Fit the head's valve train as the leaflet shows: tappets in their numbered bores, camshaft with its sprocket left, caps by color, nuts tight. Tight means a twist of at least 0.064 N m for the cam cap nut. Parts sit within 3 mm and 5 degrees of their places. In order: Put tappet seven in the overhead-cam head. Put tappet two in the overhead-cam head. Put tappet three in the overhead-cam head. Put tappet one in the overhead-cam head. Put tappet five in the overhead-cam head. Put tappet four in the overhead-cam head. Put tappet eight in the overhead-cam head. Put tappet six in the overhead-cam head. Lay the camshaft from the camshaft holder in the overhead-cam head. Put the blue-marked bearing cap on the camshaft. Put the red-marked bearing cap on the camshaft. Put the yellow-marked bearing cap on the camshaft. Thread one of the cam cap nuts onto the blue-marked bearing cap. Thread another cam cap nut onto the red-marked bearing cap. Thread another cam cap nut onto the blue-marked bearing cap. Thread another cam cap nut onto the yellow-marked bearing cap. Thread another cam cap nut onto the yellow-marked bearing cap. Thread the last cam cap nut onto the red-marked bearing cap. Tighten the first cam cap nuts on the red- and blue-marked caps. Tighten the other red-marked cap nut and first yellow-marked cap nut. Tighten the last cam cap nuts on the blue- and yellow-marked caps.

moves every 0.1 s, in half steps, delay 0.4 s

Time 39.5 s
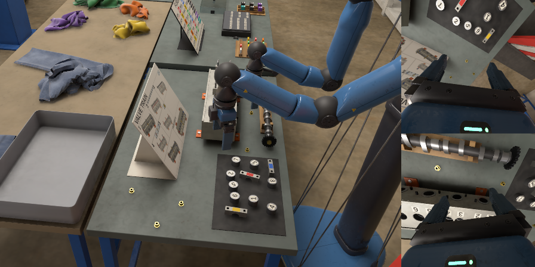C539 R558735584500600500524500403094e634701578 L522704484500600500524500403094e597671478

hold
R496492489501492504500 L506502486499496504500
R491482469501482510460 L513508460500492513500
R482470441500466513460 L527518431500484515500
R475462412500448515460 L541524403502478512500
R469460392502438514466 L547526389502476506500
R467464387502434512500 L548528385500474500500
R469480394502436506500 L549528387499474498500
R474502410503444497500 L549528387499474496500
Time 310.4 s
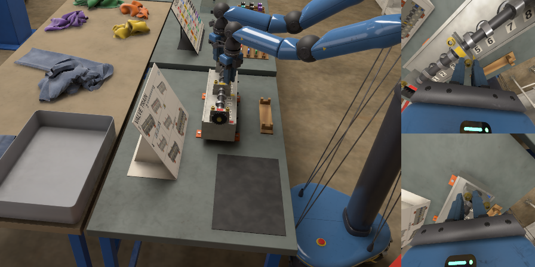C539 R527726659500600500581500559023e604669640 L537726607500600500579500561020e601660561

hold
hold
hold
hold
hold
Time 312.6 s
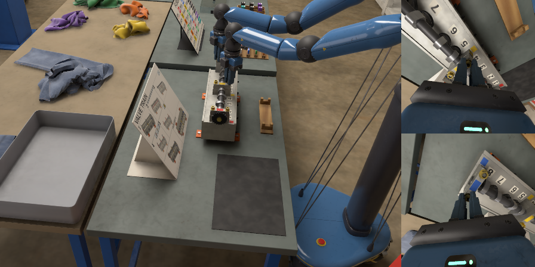C539 R527727658500600500551500414012e605669640 L537726607500600500549500413012e601661560

R500500500500616500500 L502500499500618500500
R500500500500616500500 L502500499500618500500
R500500500500614500500 L502500499500618500500
R500500500500614500500 L502500499500618500500
R500500500500614500500 L502500499498618501500
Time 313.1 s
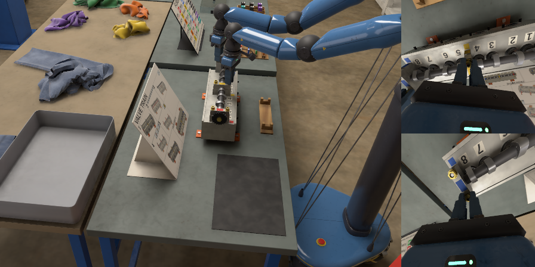C539 R527727658500600500448500415012e604669639 L537727607500600500443500418012e601660561

R500500500500616500500 L502500499498618501500
R500500500500616500500 L500500497500618500500
R500500500500614500500 L500500497500618500500
R500500500500614500500 L500500497500618500500
R503500500500614500500 L500500497500618500500
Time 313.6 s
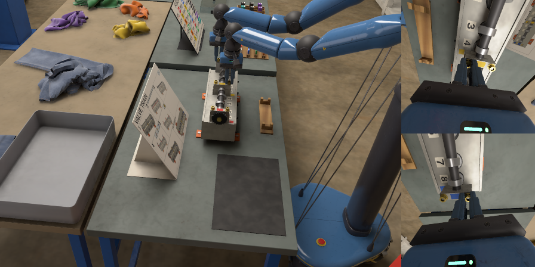C539 R526727658500600500400500507012e604669640 L537727608500600500401500516012e601660561

R503500500500610500500 L499500498498618501500
R502500499502586499500 L500500500498616501500
R502500499502558499514 L499500498500606500514
R502500499500530500507 L500500500500566500507
L500498500500524500500
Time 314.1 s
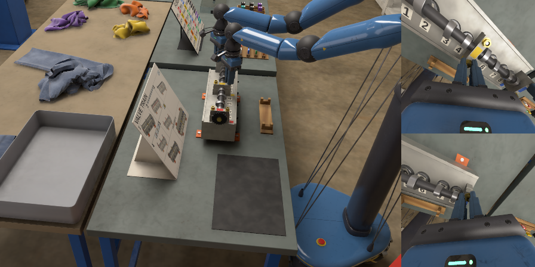C539 R526727658500600500460500592012e604669640 L537727607500600500472500596012e601660560

hold
hold
L500500500
hold
hold
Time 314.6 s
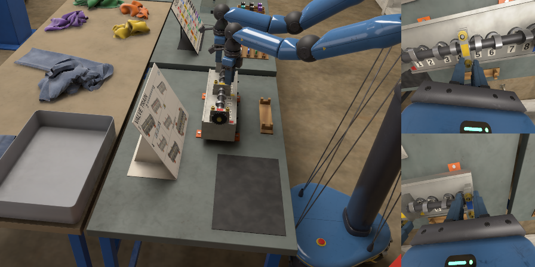C539 R527727658500600500507500600026e604669640 L537727607500600500544500590026e601660561

R500498500500450500500 L502498499500450500500
R500498500500400500500 L502498499500400500500
R500500500500382500500 L500500500500384500500
R500500500500382500500 L500500500500382500500
R500498500500382500500 L500500500500382500500
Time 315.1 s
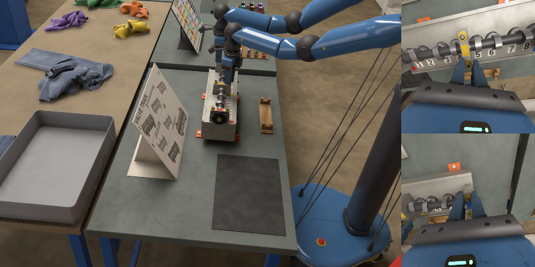C539 R527727658500600500502500600019e604669639 L537727607500600500539500592019e601660561

R502498499500382500500 L502500499500382500500
R502500499500382500500 L502498499500382500500
R502500499500382500500 L500498500500382500500
R500498500500382500500 L500500500500382500500
R501500502500382500500 L500500500500382500500
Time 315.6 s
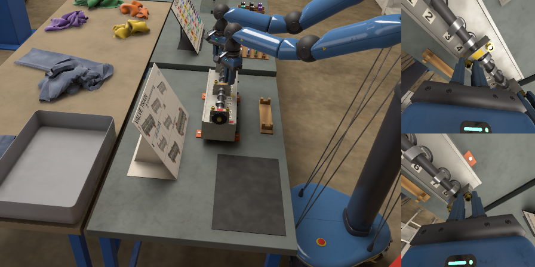C539 R526727658500600500411500546019e604669640 L537727607500600500436500577019e601660561

R501500502500382500500 L502500499499382498500
R500500500500382500500 L502500499499382498500
R500498500500382500500 L500498500500382500500
R502498499500382500500 L500498500500382500500
R502498499500382500500 L500500500500382500500
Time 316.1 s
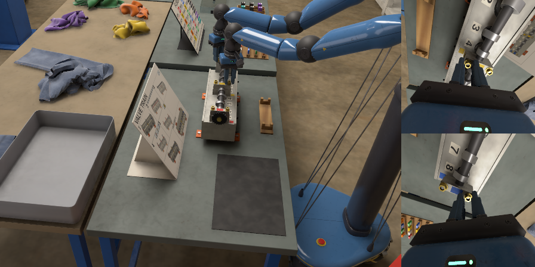C539 R527727658500600500420500440019e604669640 L537727607500600500403500475019e601660560

R500500500500382500500 L500500500500382500500
R500500500500382500500 L501498502500382500500
R500500500500382500500 L503498500500382500500
R500498500500382500500 L502500499500382500500
R502498499500382500500 L500500500500382500500
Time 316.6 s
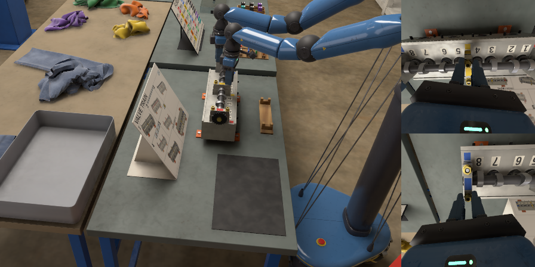C539 R527727658500600500519500402019e604669640 L537727607500600500480500402019e601660560

R502498499501382502500 L500498500500382500500
R500500500501384502500 L500498500500384500500
R500500500500398500500 L502500499500398500500
R500500500500418500488 L500500500500418500488
R500498500500454500500 L500500500500452500500
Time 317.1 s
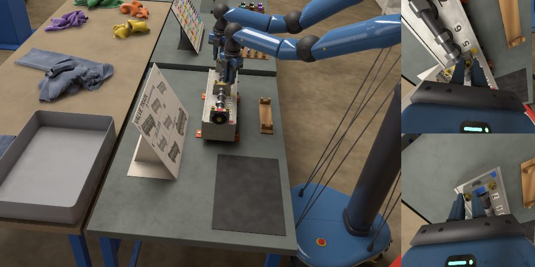C539 R527727658500600500597500474019e604669640 L537727607500600500580500439019e601660560

R502498499500484500500
hold
hold
R500500500
hold
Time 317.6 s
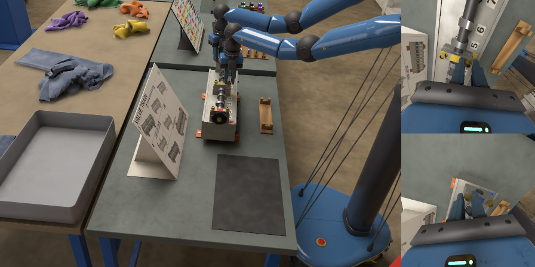C539 R526727658500600500590500544019e604669640 L537727607500600500600500507013e601660561

hold
R500500500500550500500 L500498500500550500500
R500500500500600500500 L502500499500600500500
R500500500500618500500 L502500499500616500500
R500500500500618500500 L502500499500616500500
R500500500500618500500 L502500499500618500500
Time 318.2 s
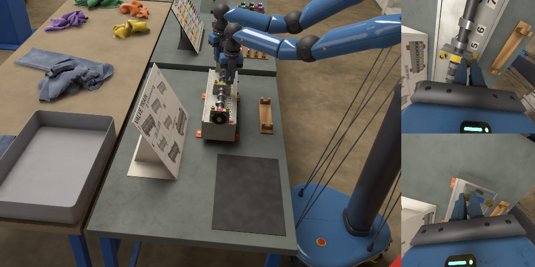C539 R527727658500600500592500540012e604669640 L537727607500600500600500502012e601660560

R500500500500618500500 L502500499500618500500
R500500500500618500500 L502500499500618500500
R502500499500618500500 L502500499500618500500
R502500499500618500500 L502500499500618500500
R502500499500618500500 L502500499500618500500
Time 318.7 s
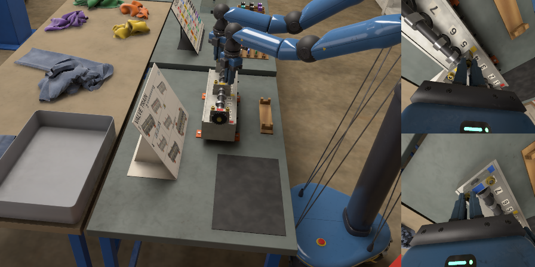C539 R526727658500600500584500445012e604669640 L537727607500600500557500418012e601660560

R502500499500618500500 L502500499500618500500
R502500499500618500500 L502500499500618500500
R502500499500618500500 L502500499500620500500
R502500499500618500500 L502500499500618500500
R502500499500618500500 L502500499500618500500
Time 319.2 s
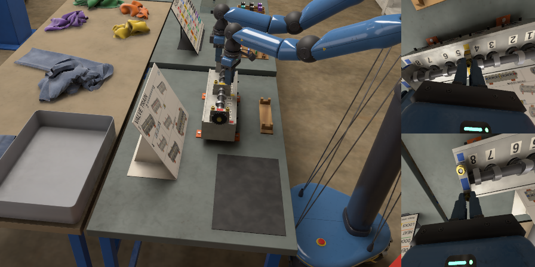C539 R526727658500600500476500403012e604669639 L537727607500600500441500419012e601660560

R502500499500618500500 L502500499500618500500
R502500499500618500500 L502500499500618500500
R502500499500618500500 L502500499500618500500
R502500499500618500500 L502500499500618500500
R502500499500620500500 L502500499500618500500
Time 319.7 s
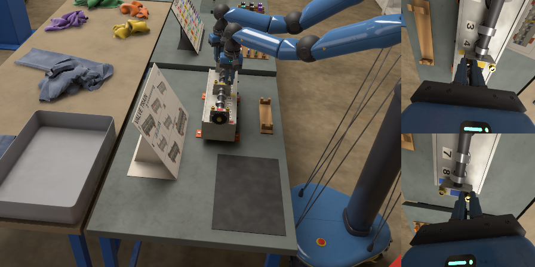C539 R526727658500600500405500468012e604669639 L537727607500600500400500507012e601660560

R502500499500618500500 L502500499500618500500
R500500500500616500500 L502500499500616500500
R500500500500602500500 L502500499500602500500
R500500500500582500514 L502500499500582500514
R500500500500546500507 L502500499500548500507
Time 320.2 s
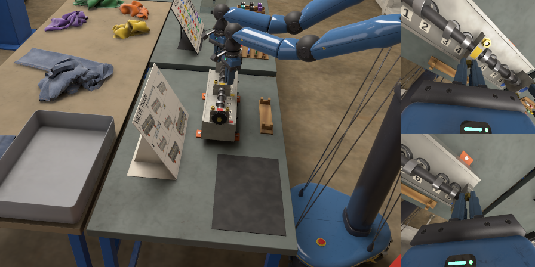C539 R527727658500600500439500579012e604669639 L537727607500600500473500596012e601660561

R500500500500516500500
hold
hold
hold
hold
